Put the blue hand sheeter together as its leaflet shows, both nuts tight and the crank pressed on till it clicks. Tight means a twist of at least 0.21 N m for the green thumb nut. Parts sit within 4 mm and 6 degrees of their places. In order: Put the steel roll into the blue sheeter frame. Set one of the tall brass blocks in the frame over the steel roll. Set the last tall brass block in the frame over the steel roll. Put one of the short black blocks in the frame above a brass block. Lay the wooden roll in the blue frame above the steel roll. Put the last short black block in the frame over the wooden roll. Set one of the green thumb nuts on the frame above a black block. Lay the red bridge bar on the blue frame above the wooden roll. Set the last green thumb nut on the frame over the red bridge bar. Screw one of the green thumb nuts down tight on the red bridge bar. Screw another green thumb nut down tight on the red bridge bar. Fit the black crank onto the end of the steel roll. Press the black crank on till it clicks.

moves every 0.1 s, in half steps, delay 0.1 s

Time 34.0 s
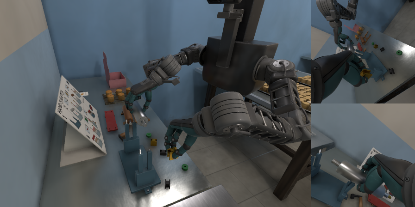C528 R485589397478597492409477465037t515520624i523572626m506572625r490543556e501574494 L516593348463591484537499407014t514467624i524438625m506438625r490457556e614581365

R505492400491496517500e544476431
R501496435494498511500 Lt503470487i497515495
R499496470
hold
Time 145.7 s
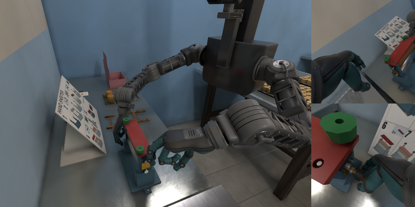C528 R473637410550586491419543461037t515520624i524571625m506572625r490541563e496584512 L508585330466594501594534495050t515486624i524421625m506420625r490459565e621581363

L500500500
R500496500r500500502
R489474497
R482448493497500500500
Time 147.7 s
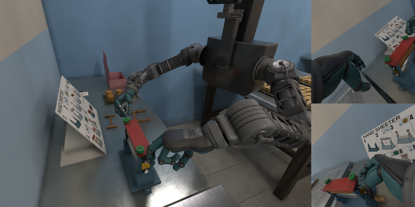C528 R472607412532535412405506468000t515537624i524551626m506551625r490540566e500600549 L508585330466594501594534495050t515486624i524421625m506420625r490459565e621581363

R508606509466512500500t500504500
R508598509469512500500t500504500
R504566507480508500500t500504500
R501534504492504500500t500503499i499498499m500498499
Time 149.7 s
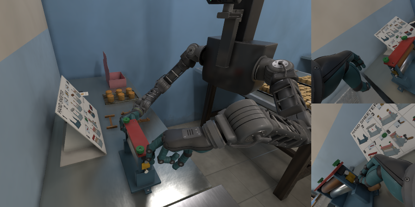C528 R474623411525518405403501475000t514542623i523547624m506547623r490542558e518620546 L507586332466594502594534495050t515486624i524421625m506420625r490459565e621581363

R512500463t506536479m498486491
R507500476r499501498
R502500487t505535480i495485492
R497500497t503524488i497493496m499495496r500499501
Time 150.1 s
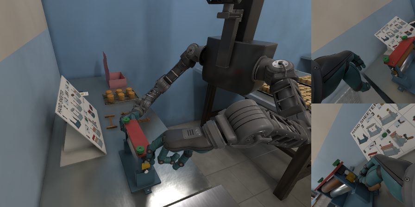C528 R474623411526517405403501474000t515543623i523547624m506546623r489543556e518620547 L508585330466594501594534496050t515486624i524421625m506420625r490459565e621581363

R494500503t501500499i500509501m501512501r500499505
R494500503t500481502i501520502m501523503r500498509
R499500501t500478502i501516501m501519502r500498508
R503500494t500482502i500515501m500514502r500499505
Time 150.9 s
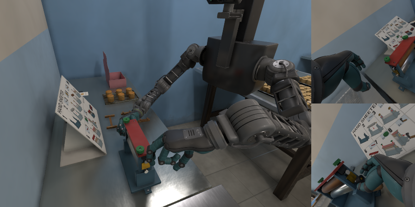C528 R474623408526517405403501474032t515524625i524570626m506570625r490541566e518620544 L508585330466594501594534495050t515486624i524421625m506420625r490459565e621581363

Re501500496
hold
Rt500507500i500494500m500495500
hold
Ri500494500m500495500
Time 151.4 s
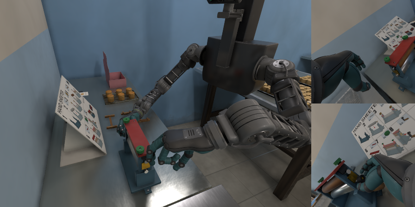C528 R474623408525518405403501474026t515526625i524567626m506568625r490541566e518620544 L508585330466594501594534495050t515486624i524421625m506420625r490459565e621581363

Rt500503499i500497499m500498499
Rt501511497i499495498m500496498r500500498
Rt501515495i499493497m500494497r500500497
R499500501t502519493i498492497m500492497
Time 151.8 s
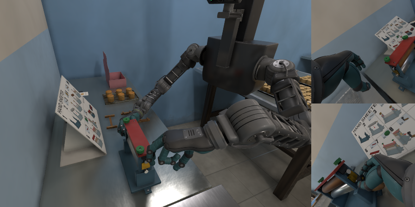C528 R474623408526517405403501474017t515531624i524563625m506564624r490541564e518620544 L508585330466594501594534495050t515486624i524421625m506420625r490459565e621581363

R496500504t502521493i498491497m499492497r500500497
R494500508t502521493i498490497m499491497r500500497
R493500513t502521492i499489497
R491500514t502521493r500501497
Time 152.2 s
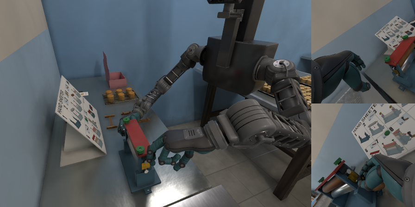C528 R474623408526517405403501474016t516532624i524562625m506563625r490541560e518620545 L508585330466594501594534495050t515486624i524421625m506420625r490459565e621581363

Rt501519493i499490497
Rt501516495i499492498m500493497r500501497
Rt500513496i499494498m500495498
Rt500511497i499495499r500501498
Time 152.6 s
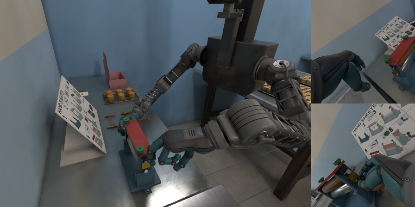C528 R474623409526517405403501474016t516532624i524562625m506563625r490542557e518619545 L508585330466594501594534495050t515486624i524421625m506420625r490459565e621581363

Rt500509497i499496498m500496498r500501498
Rt500508498i499496499m500497499
Rt499506498i499497499m500498499
R497500503t500508498m500497499
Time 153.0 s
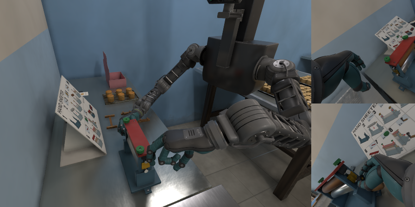C528 R474623409526517405403501474017t515531624i524563625m506563625r490543556e518619545 L508585330466594501594534495050t515486624i524421625m506420625r490459565e621581363

R499502496t500506498m500498499
Rt500502500i500499500m500499500
Rt500499500i500501500m500502500
Rt500497500i500504500m500504500
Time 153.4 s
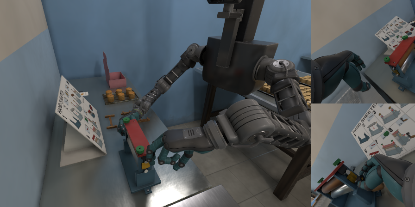C528 R473623409525517405403501474019t515529625i524563625m506563625r490543556e518620545 L508585330466594501594534495050t515486624i524421625m506420625r490459565e621581363

Rt500496500i500506500m500506500
Rt500489499i500511500m500509500r500498505
Rt500491500r500497506
Rt500494500r500498508
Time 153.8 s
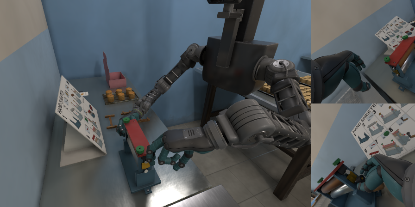C528 R473624408525518405403501474037t515520624i524573625m506572625r490541559e518620544 L508585330466594501594534495050t515486624i524421625m506420625r490459565e621581363

Rt500499500r500500506
Rr500500504
Rm500501500
hold
R500498503t500495500i500505500m500506500
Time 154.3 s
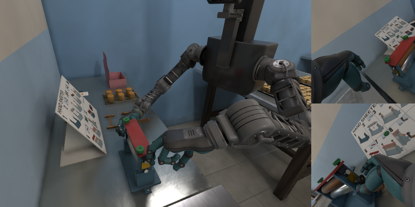C528 R474623408525518405403501474040t515519624i524574625m506574625r490540565e518620544 L508585330466594501594534495050t515486624i524421625m506420625r490459565e621581363

R494488523503500503500
R488476545507500507500
R485454551515496516500r500500501e456448558
R487438544522494523500e439426555
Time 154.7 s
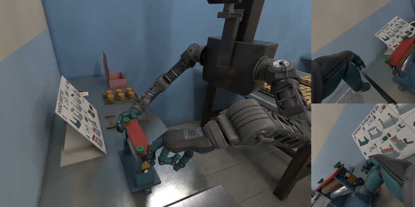C528 R472619415525524406404497474050t515514624i524579625m506580625r490540566e514615552 L508585330466594501594534495050t515486624i524421625m506420625r490459565e621581363

R486426537527494527500
R490428535528494526500
R491428537528492526500
R490430538528492526500
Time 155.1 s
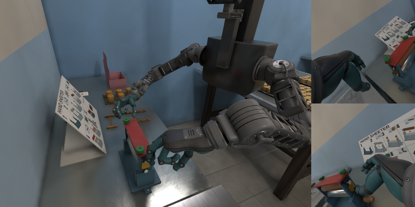C528 R469603424522549416407484466050t515514624i524579625m506580625r490540566e502597561 L508585330466594501594534495050t515486624i524421625m506420625r490459565e621581363

R488428537529494527500
R491434534527494524500
R496458521517496514500
hold
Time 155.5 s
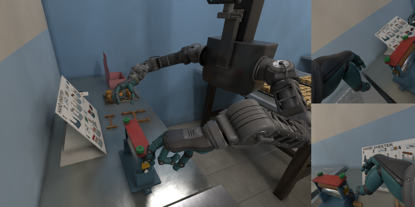C528 R467593431517564425411477461050t515514624i524579625m506580625r490540566e497584565 L508585330466594501594534495050t515486624i524421625m506420625r490459565e621581363

R501500499501498501500
hold
R500500500500500500500
R499500501
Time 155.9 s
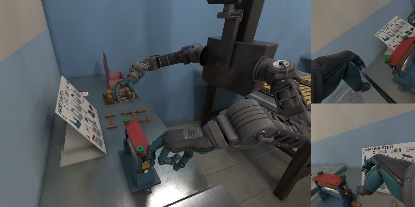C528 R467593430517564425412476460050t515514624i524579625m506580625r490540566e497584565 L508585330466594501594534495050t515486624i524421625m506420625r490459565e621581363

hold
hold
hold
hold
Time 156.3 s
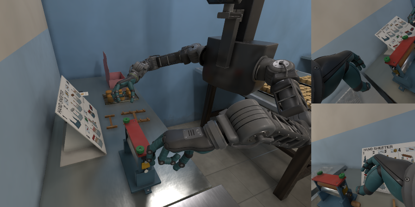C528 R467593431517564425411477460050t515514624i524579625m506580625r490540566e497584565 L508585330466594501594534495050t515486624i524421625m506420625r490459565e621581363

hold
hold
hold
hold
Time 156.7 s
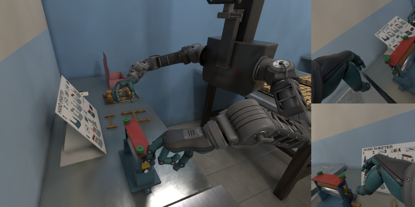C528 R467593431517564425411477460050t515514624i524579625m506580625r490540566e497584565 L508585330466594501594534495050t515486624i524421625m506420625r490459565e621581363

done
